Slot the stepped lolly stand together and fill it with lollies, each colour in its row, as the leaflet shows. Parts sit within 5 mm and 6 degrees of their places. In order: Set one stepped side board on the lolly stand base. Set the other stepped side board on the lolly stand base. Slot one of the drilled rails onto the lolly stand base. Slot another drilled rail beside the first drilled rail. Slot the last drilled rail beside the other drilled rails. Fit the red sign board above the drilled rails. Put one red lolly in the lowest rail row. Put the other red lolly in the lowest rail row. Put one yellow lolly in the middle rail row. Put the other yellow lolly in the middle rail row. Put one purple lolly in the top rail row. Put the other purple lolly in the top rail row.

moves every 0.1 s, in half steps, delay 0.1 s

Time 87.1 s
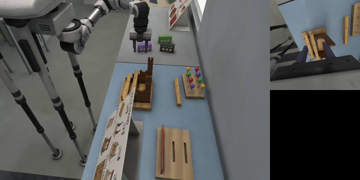C547 R505656471499600499600501490051e454613544

R578542520
R589550519500498500500
R594554515499496498500
R594558503
R589560487501498497500
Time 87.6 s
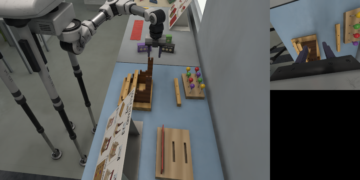C547 R524667475499600499600501492051e463620540

R584560468502498499500
R581556452502496499500
R577552439499496498500
R573552434
R568556433
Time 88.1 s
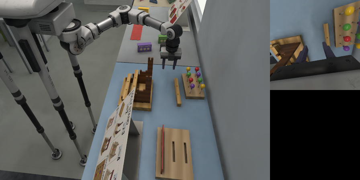C547 R546682466498600500600502495051e480627527

R563562435499498498500
R551574445
R539580460
R523570475
R511554490
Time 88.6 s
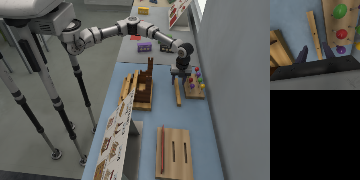C547 R561702451498600500600502496051e493636510

R503532497
R500516500
R499506498
R500504500
hold
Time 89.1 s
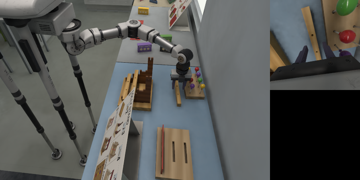C547 R562708450499600500600501496051e494640509

hold
hold
R498518501
R498536501502500499500
R500546500
R502540499
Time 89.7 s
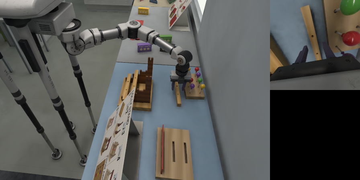C547 R561712451499600500600501496051e493642509

R500524500
hold
hold
R500500500500500500460
R500500500500500500460
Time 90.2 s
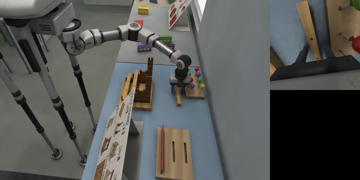C547 R561717451499600500600501496051e494645508

R500500500500500500460
R500500500500500500460
hold
hold
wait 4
R500478500
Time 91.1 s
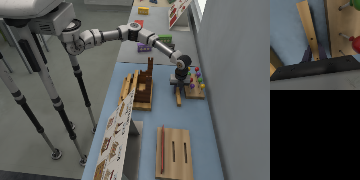C547 R561717451499600500600501496022e494645508

R498452501
R497424499
R496406499
R491394499
R487388498
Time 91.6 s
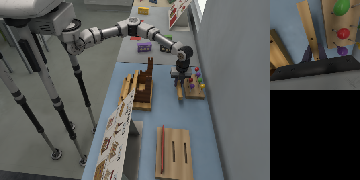C547 R561700451500600500600500496022e493637509

R482388497e490450508
R474390498
R461396496500502500500
R445402493
R430412492500502500500
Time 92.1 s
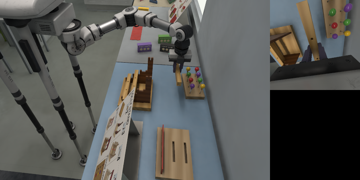C547 R554672450500600500600500496022e490623512

R419422491
R413430491499504503500
R408434490
R404440490501502502500
R401452488501502502500
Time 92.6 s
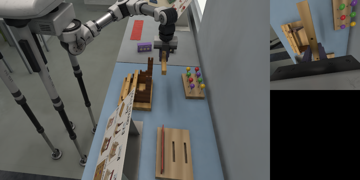C547 R532652447500600500600500493022e482612519

R401484488
R406524489501502502500
R430566492
R456596494498502501500
R476608497
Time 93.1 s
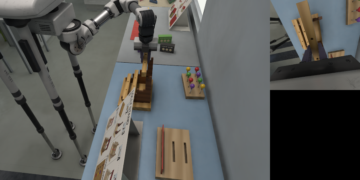C547 R509656445500600501600500492022e475609526

R487602500
R496584499
R497562499
R499538498
R500520500
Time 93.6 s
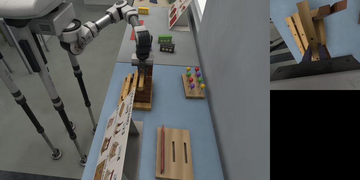C547 R507678444500600500600500491022e476620529

R500508500
hold
R500500500
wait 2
R501502502
R503506503
R503510503
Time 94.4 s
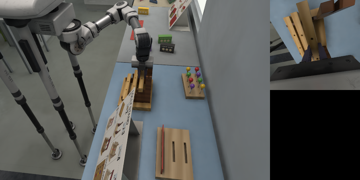C547 R507680444500600500600500491022e477622529

R501510502
R500510500
R500510500
R500512500
R500512500
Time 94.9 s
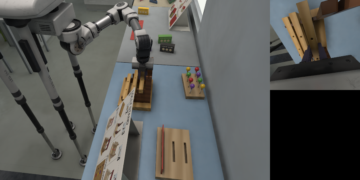C547 R507683445500600500600500491022e477623530

R500512500
R500510500
R500512500
R500510500
R500508500
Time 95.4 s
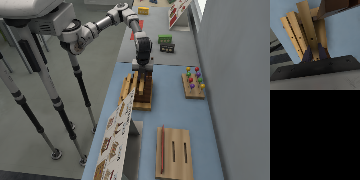C547 R507686445500600500600500491022e477625530

hold
R500504500
hold
hold
R500500500500500500500
hold
hold
hold
R500500500500500500529
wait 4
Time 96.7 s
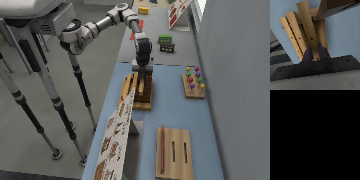C547 R507687445500600500600500491022e477625529

hold
hold
hold
R500496500
R500480500
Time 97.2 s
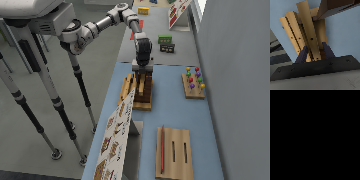C547 R507687445500600500600500491051e477625529

R499458498
R501430496
R501410491
R504400482
R508402466
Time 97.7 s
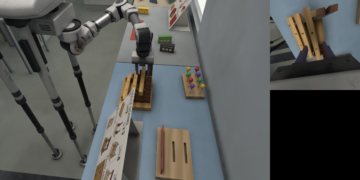C547 R507671443500600500600500491051e476618528

R513414443
R517434425
R522460408
R524486399498500501500
R524510395
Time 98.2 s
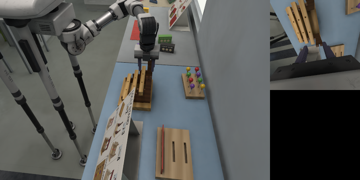C547 R512653425500600500600500491051e484607513

R525526397500500500479
R525536399
R524542401
R523548404497500499500
R522552406
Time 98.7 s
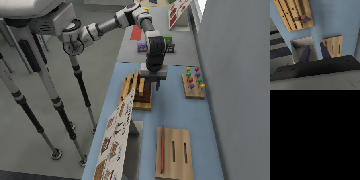C547 R518661399499600501600501491030e496608488

R522556408
R523560410
R522564413
R522566413
R522566413
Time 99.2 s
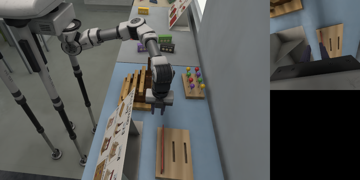C547 R524676375499600500600501491030e501617464

R522564413
R521562417
R518560429
R513552451
R508540472
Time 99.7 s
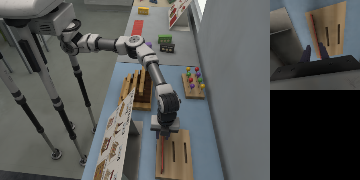C547 R529692354499600501600501491030e499628440

R505526490
R501516497
hold
R502504499
hold
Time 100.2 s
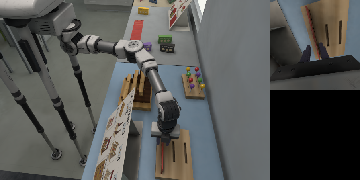C547 R530697352500600500600500491030e497631436

hold
hold
R501512502500502500500
R503526503
R503542503
R503550501
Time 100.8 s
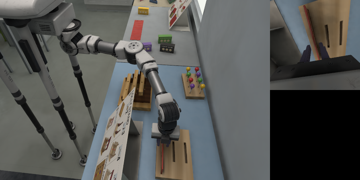C547 R530701352500600500599500490030e498633436

R501544502
R500532500
R500516500
hold
hold
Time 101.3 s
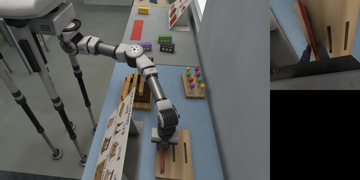C547 R530709352500600500599500490030e498638435

R500500500500500500470
hold
hold
hold
hold
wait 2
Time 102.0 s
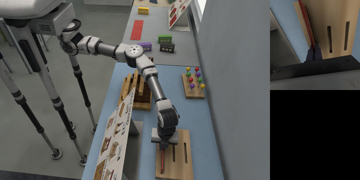C547 R530709352500600500599500490004e498638435

hold
R500480500
R500458500
R499436503
R499426509
R497414528
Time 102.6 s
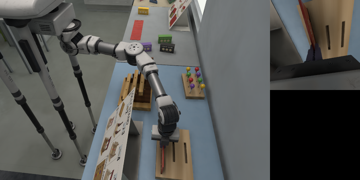C547 R530704352500600500600500490003e498634436

R495408548
R493412568
R493422580
R496430590
R499432593
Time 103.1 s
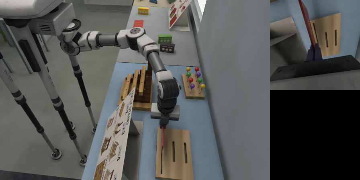C547 R529679366500600500599500490003e500621452

R506432593
R511430589501498502500
R509432590
R504436594
R495442599
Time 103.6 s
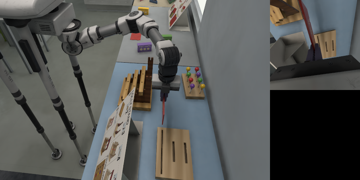C547 R530663387500600499600500491003e499611474

R487450601
R480458604
R473464604
R469468605
R466474606
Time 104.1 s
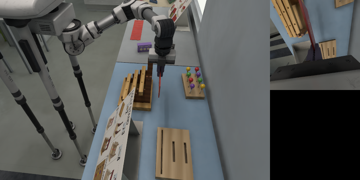C547 R526648416500600499600500491003e491604498

R465484604
R467494597
R476512573
R486526547
R494526521
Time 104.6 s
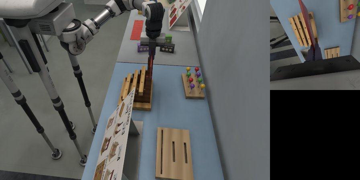C547 R518645440500600499600500491003e478605520

R498516507
hold
R500504500
hold
hold
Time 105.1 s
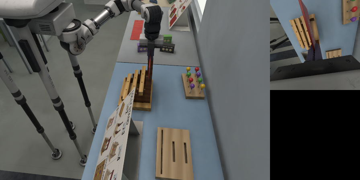C547 R517649444499600499600501491003e477607523

hold
hold
R500504500
R500508500
R500510500
R500510500
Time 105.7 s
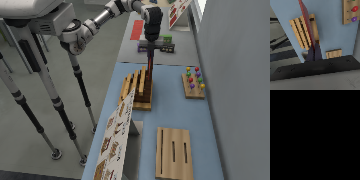C547 R517651444499600499600501491003e477607523

R500510500
R501510502
R501510502
R500510500
R500510500
